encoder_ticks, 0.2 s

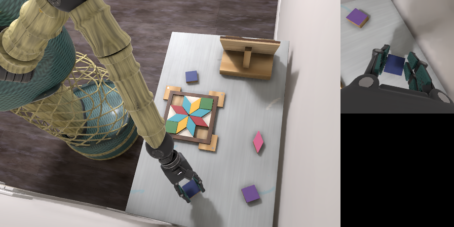R joints 135 14 -45 115 -25 9 -120, 539 -769 75, 20 -54 -82, -94 -34 0, 48. Torso joints 596. Camera 600 -919 1077, -6 41 -91, 96 -24 -17
3587,2207,1532,3356,1766,2145,679,48,596

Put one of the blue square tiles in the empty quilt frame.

3608,2186,1551,3387,1725,2182,653,38,595
